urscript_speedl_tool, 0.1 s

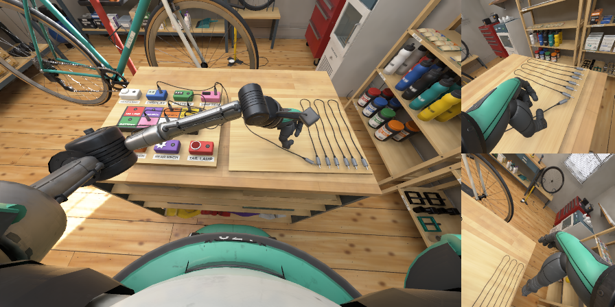R 327 41 436, 0 100 0, 5 0 100, 96, tips 15 -12 123, 21 106 124, 4 106 125, -13 107 122, -28 104 102. L 187 379 270, 35 91 -21, -63 6 -77, 9, tips 18 -29 106, 18 -64 107, 7 -43 74, -10 -41 66, -21 -39 59. Base. Head 3 53. Camera 472, 0 86 51, 100 1 0

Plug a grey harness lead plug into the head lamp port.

speedl(in_tool([0.000, 0.000, 0.000, 0.00, 0.00, 0.00]), a=5) # right
rq_move(0) # right
set_thumb([0.000, 0.000, 0.000]) # right
set_index([0.000, 0.000, 0.000]) # right
set_middle([0.000, 0.000, 0.000]) # right
set_ring([0.000, 0.000, 0.000]) # right
set_little([0.000, 0.000, 0.000]) # right
speedl(in_tool([0.049, -0.042, 0.154, -0.04, 0.27, -0.30]), a=5) # left
rq_move(230) # left
set_thumb([0.000, 0.000, 0.000]) # left
set_index([0.000, 0.000, 0.000]) # left
set_middle([0.000, 0.000, 0.000]) # left
set_ring([0.000, 0.000, 0.000]) # left
set_little([0.000, 0.000, 0.000]) # left
set_base([0.000, 0.000, 0.00])
set_head([0.00, 0.00])
